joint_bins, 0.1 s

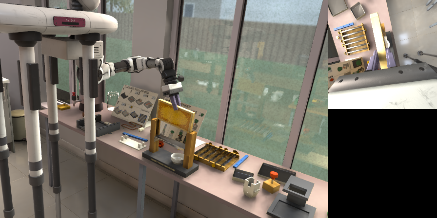R joints -9 93 78 126 -88 -75 154, 464 -404 327, -2 -43 -90, -100 4 1, 20. Torso joints 656. Base. Camera -623 -1099 733, 77 55 -31, 60 -79 8

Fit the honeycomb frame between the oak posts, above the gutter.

127 127 129 129 130 129 127 31 128 128 128 128
